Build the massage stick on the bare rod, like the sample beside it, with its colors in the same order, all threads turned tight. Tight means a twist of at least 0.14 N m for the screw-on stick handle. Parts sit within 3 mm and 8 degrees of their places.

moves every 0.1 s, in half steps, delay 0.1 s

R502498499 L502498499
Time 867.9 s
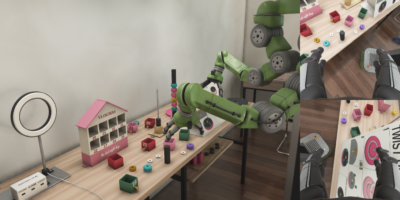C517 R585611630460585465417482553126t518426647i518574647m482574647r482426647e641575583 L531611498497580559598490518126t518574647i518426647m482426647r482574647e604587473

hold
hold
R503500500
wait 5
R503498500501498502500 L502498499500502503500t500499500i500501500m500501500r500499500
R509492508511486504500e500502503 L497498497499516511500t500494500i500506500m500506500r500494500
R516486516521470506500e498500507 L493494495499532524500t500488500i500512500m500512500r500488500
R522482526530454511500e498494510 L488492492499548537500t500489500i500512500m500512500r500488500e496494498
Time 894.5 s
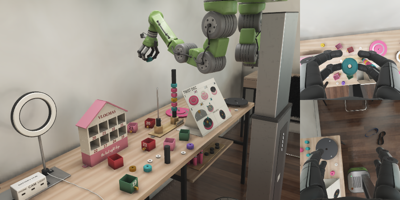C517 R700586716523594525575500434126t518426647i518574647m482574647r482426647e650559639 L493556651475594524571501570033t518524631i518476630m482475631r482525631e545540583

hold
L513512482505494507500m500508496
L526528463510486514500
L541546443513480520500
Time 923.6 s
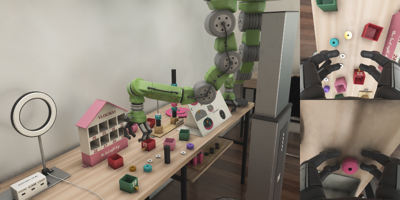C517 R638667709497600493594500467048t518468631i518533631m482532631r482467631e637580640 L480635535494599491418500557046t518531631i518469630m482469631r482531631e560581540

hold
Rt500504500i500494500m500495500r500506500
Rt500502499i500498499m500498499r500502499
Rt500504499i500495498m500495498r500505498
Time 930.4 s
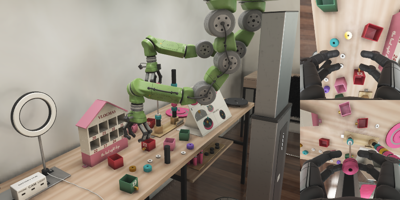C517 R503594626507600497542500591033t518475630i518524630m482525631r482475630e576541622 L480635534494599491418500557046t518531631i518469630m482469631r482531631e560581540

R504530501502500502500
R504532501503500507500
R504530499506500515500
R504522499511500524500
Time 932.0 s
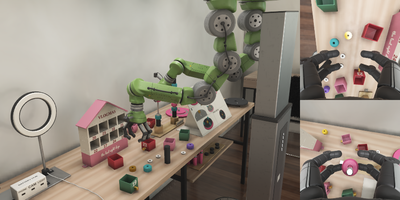C517 R503612626441575528543499591033t518475630i518524630m482525630r482475631e617576615 L480635534494599491418500557046t518531631i518469630m482469631r482531631e560581540

R506548499510500526500
R506564499508498515500r500509497
R504564501
R502552500501500504500
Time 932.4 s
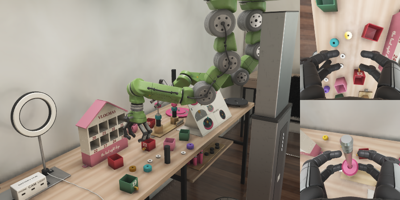C517 R503621626431564533542500591033t518475630i518524630m482525630r482475631e623580615 L480635534494599491418500557046t518531631i518469630m482469631r482531631e560581540

R502534500
R504522501m500492498
R504510501
hold
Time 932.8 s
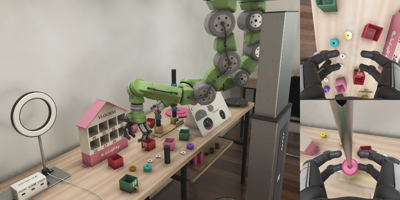C517 R503630626429563533542500591033t518475630i518524630m482525631r482475631e623582615 L479635534494599491418500557046t518531631i518469630m482469631r482531631e560581540

hold
Rm500491497
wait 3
R504500503
R504500503500500500500
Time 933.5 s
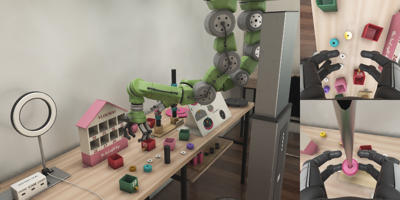C517 R503630626429563533542500591033t518475630i518524630m482525631r482475631e623582615 L479635534494599491418500557046t518531631i518469630m482469631r482531631e560581540

Rm500491496
hold
Rr500509496
hold
Rt500498501i500503501m500494497r500506497 L504500501
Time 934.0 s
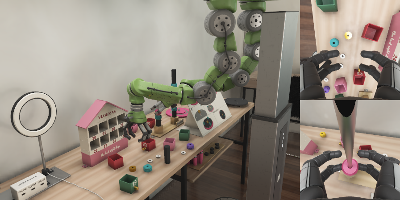C517 R503630626430563533542500591033t518475630i518524630m482525630r482475630e623582615 L479635534494599491418500557046t518531631i518469630m482469631r482531631e560581540

Rt500493501i500508501m500500498r500500498 L514514502
Rt500491503i500509503m500503501r500497501 L528534504
R504498501m500505502r500496502 L540554502
R506496499m500505503r500495503 L547568499
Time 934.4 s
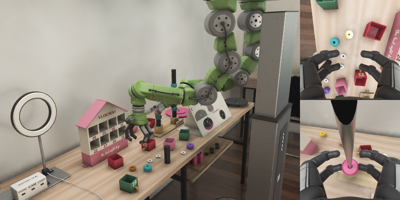C517 R503630626430563533542500591045t518469632i518531632m482526630r482473630e623582615 L482639535494599491418500557046t518531631i518469630m482469631r482531631e563582540

R515484494m500506502r500495502 L544564500
R524468487498500500500r500495501 L538550505
R533446483498502498500r500497501 L521532505
R535426481497502495500 L510522503500502500500
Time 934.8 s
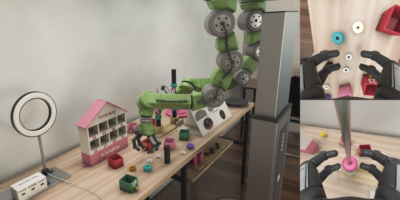C517 R507626624430563533542500591052t518466633i518534633m482533633r482467633e628581616 L491653535494599491418500557046t518531631i518469630m482469631r482531631e572585540

R533408483495504495500 L504512501
R528394486493506493500
R525386494493508491500
R524380501491508491500
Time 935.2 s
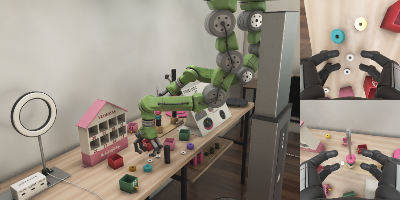C517 R513609621433567532545502589052t518466633i518534633m482533633r482466633e630578616 L492656535494599491418500558046t518531631i518469630m482469631r482531631e572585540

R524378514490510488500
R526378528490510488500
R529386549490512488500
R535398568492512487500
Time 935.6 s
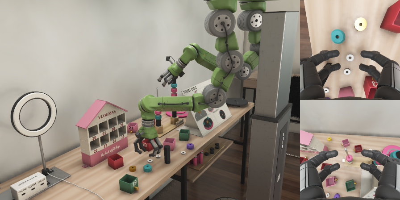C517 R518584624440574531551505586052t518466633i518534633m482533633r482466633e624571615 L491656535494599491418500558046t518531631i518469630m482469631r482531631e572585540

R540416585492512487500
R544434597492512487500
R547452606492512489500
R550464612494512489500e484478528
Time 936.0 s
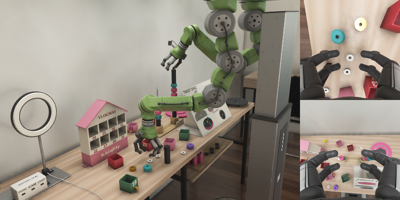C517 R527565643451582530559506581052t518466633i518534633m482533633r482466633e619560619 L491656535494599491418500558046t518531631i518469630m482469631r482531631e572585540

R550478614494512489500e477490533
R548488616494514489500
R547500618494514487500
R548508616494514487500
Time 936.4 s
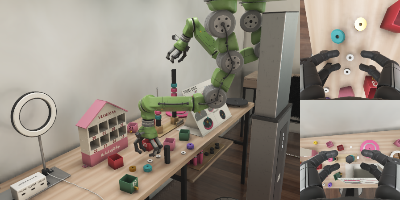C517 R537562668460587529566505575052t518466633i518534633m482533633r482466633e616557627 L491655535494599491418500558046t518531631i518469630m482469631r482531631e572586540

R544516612494516487500
R540524603494518485500
R532528586494516487500
R525526566496512489500
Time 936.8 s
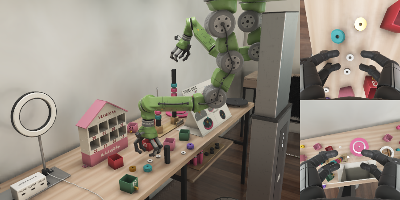C517 R545565688471592528573503568052t518466633i518534633m482533633r482466633e614553634 L492655535494599491418500558046t518531631i518469630m482469631r482531631e572586540

R518520545497508492500
R512512528499506496500
R506506511500504498500
R504502503
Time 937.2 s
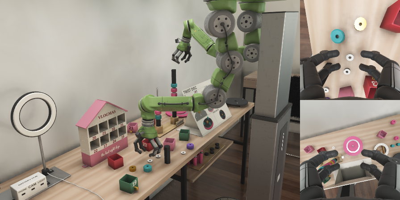C517 R549570700479594526578501562052t518466633i518534633m482533633r482466633e612552639 L491655535494599491418500558046t518531631i518469630m482469631r482531631e572586540

hold
hold
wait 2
L502498502
R501498496
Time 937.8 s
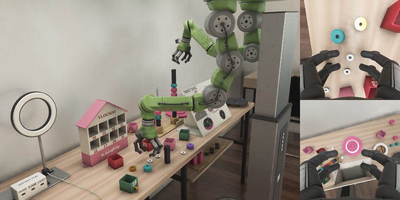C517 R549570700479594527578500562052t518466633i518534633m482533633r482466633e611552639 L492655535494599491418500558046t518531631i518469630m482469631r482531631e572586540

hold
hold
hold
L502514500t500495500i500505500m500505500r500495500
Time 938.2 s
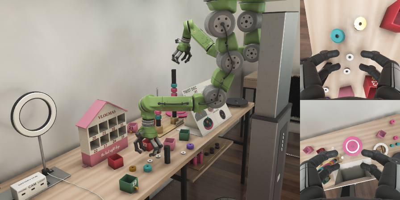C517 R549570699479594527578500562052t518466633i518534633m482533633r482466633e611552639 L492655536494599491418500558046t518531631i518469630m482469631r482531631e572586540

L500530500
L500540498i500505500
L500544498t500499499i500502499m500502499r500497499
L502540498t500500499i500501500m500501500r500499500
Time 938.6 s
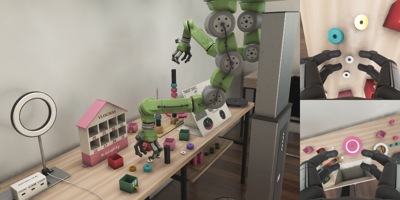C517 R549570699479594527578500562052t518466633i518534633m482533633r482466633e611552639 L491661536494599491418501558037t518526631i518473630m482474631r482527631e571586540

L500528500502500502500i500502499m500502499r500498499
L502516500t500498499i500506498m500506498r500494498
L502510500t500499501i500500501m500500501r500500501
Lt500500501m500498501r500502501
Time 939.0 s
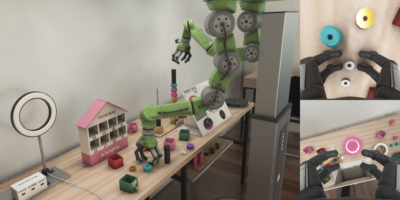C517 R549570699479594527578500562052t518466633i518534633m482533633r482466633e611552639 L491668536494599492418500558032t518525630i518477629m482477629r482523629e570587540

hold
L502500498
Lm500498501r500502501
Lt500497500i500503500m500502501r500498501
Lt500494500i500505500m500504501r500496501
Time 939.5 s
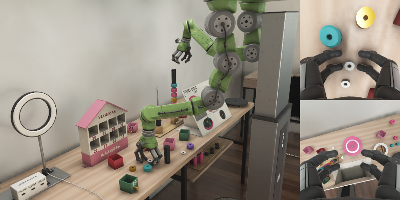C517 R549570699479594527578500562052t518466633i518534633m482533633r482466633e611552639 L491668536494599492418499558035t518526631i518475631m482476630r482525630e570587540

L501500496i500505500r500495501
Li500505500m500505500r500495500
Lt500498500i500504500m500504500r500496500
Lt500498500
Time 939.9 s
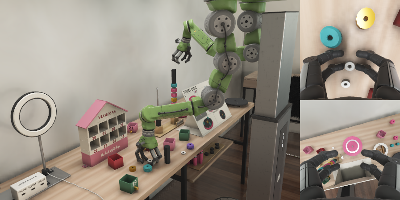C517 R549570699479594527578500562052t518466633i518534633m482533633r482466633e611552639 L491668535494599492418499558023t518520631i518480631m482480630r482520631e570587540

Lt500502499i500502499m500502499r500498499
Lt500500499i500504498m500505498r500495498
Lt500498498i500507496m500508496r500492496
L502492500r500492496
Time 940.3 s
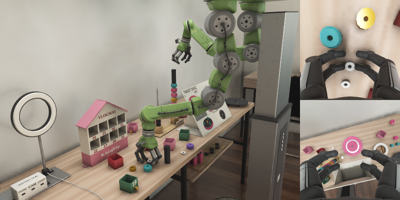C517 R549570699479594527578500562052t518466633i518534633m482533633r482466633e611552639 L491668535494599492418500558017t518519629i518485629m482482630r482519630e570587540

L502480500
L500466500
L498452502500504500500
L495432509500512498500t500500502i500494504m500501501r500499501
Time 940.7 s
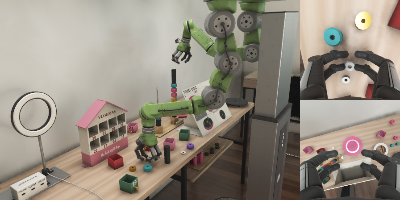C517 R549570699479594527578500562052t518466633i518534633m482533633r482466633e611552639 L491662536493599492419499559012t518517629i518489627m482482630r482518630e571587540

L489414521502520498500
L484402538502534498500r500499501
L484398556502546498500r500498500
L490402571504550499500i500499500m500503500
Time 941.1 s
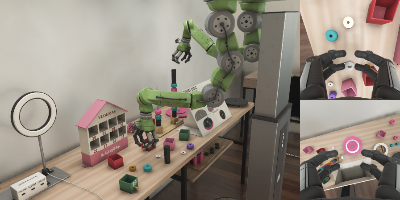C517 R549570699479594527578500562052t518466633i518534633m482533633r482466633e611552639 L488642543492600495435499576018t518517631i518483631m482481631r482519631e569584540

L496406580506550499500r500497499
L506410586504546501500m500503499
L513412589504542503500
L521414590504538503500m500504498r500496499
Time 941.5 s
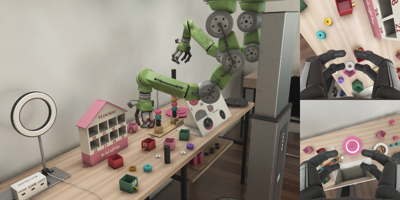C517 R549570699479594527578500562052t518466633i518534633m482533633r482466633e611552639 L488625559491600499460497592018t518517631i518483631m482481632r482519631e567580541

L526416589504536503500
L531420589502534502500
L536424588502534500500m500504498r500496498
L539426591502536502500
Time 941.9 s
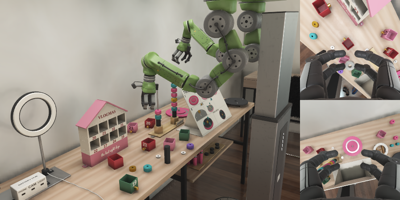C517 R549570699479594527578500562052t518466633i518534633m482533633r482466633e611552639 L494608578489599503485495599018t518517631i518483631m482481631r482519632e565575544

L545430591500538502500r500495498
L552436590498542502500m500504498r500495498
L555442591498544500500r500495497
L557450591498546500500m500505497
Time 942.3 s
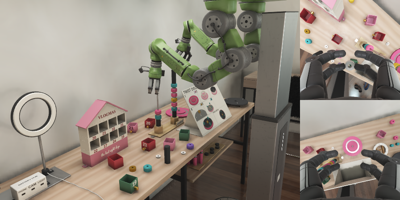C517 R549570699479594527578500562052t518466633i518534633m482533633r482466633e611552639 L503593598488599505515497599018t518517631i518483631m482482631r482519631e564566549

L554464587496546499500
L543484577496538499500
L527502563498528498500r500495498
L510512540500518498500
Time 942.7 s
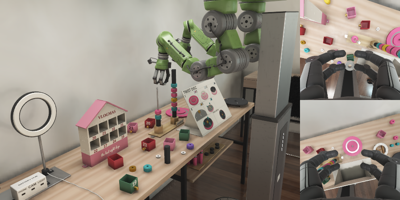C517 R549570700479594527578500562052t518466633i518534633m482533633r482466633e611552639 L514588617490599505546500589018t518517631i518483631m482482631r482518631e562558558

L501514522
L499510508m500505498r500494498
hold
Lm500506498
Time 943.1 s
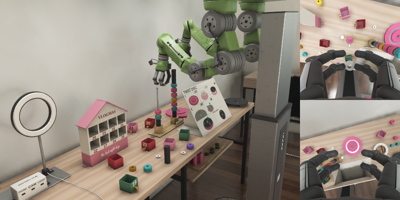C517 R549570700479594527578500562052t518466633i518534633m482533633r482466633e611552639 L514590621491599505548500587018t518517631i518483631m482482631r482518631e561560560

Lr500494497
hold
Le503476496
Lm500506497
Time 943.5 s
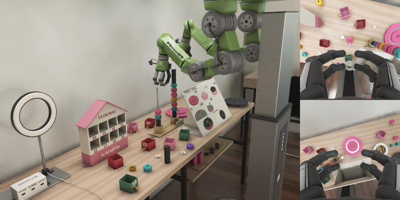C517 R549570700479594527578500562052t518466633i518534633m482533633r482466633e611552639 L514590621491599506548500588018t518517631i518483631m482482631r482518630e561560560

L501500496
R502498498 Lr500494498e503476494
Lm500507497
Le503476496
